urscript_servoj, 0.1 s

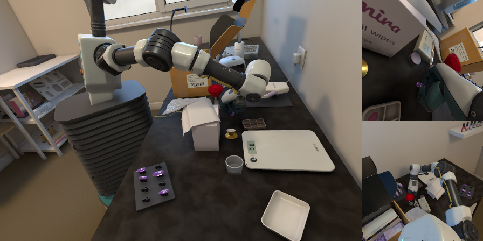R joints -36 113 57 -15 85 15, 443 -525 749, 25 8 -97, -42 91 -3, 1, tips 18 34 106, 19 56 107, 6 44 69, -10 40 61, -21 40 55. Torso joints 137. Base. Camera -5 -1057 1195, 31 78 -55, 87 -46 -16
servoj([-0.6200, 1.9662, 1.0003, -0.2635, 1.4917, 0.2656])
rq_move(253)
set_thumb([0.018, 0.034, 0.106])
set_index([0.019, 0.056, 0.107])
set_middle([0.006, 0.044, 0.069])
set_ring([-0.010, 0.040, 0.061])
set_little([-0.021, 0.040, 0.055])
set_torso([0.137])
set_base([0.000, 0.000, 0.0000])

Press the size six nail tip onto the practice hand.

rq_move(255)
set_thumb([0.018, 0.039, 0.104])
set_index([0.019, 0.054, 0.106])
set_middle([0.006, 0.044, 0.066])
set_ring([-0.010, 0.040, 0.058])
set_little([-0.021, 0.040, 0.053])
set_base([0.000, 0.000, 0.0002])
